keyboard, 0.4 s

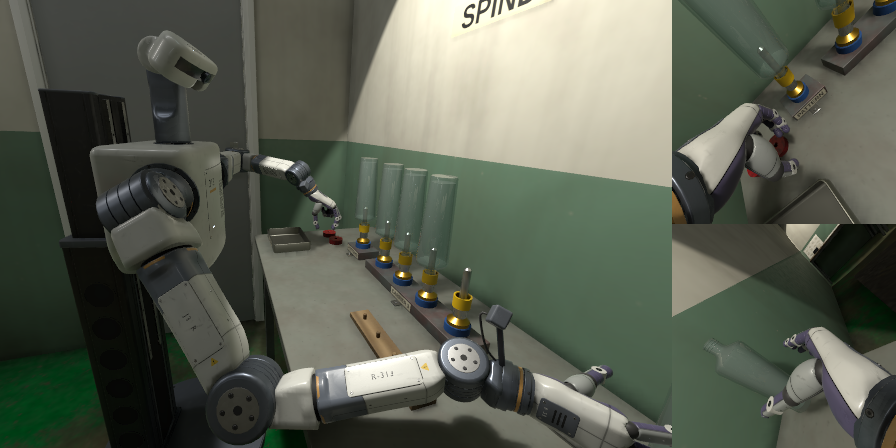R 409 317 294, 99 0 16, 16 -2 -99, 96, tips 15 -13 123, 21 101 126, 4 107 125, -12 107 121, -27 103 103. L -25 353 1096, 0 100 0, -99 0 -14, 44, tips 16 -17 124, 24 -76 125, 6 -77 125, -10 -40 66, -21 -39 59. Base. Camera 1166, 1 30 95, 100 -4 0

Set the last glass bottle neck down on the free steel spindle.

R> d30 f1 w4
